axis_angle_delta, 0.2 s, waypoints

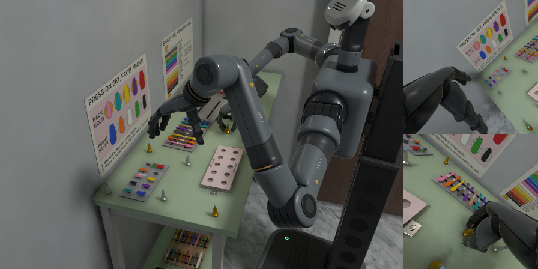R 455 -48 28, -1 -1 -100, 100 9 -1, 22, tips 17 27 124, 25 66 125, 6 66 124, -13 40 67. L 381 471 315, 0 0 -100, -100 0 0, 96, tips 17 13 122, 29 -106 123, 6 -107 125, -18 -107 121. Base. Camera -5 1107 790, 38 -75 -54, -89 -45 0

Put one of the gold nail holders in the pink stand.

right position: 0.0 0.0 0.0; gripper: 1.4; thumb: 0.0 0.7 0.0; index: 0.0 -0.5 0.0; middle: 0.0 -0.4 0.0; ring: 0.0 0.0 0.0
left position: 0.0 0.0 0.0
base: 0.0 0.0 0.0
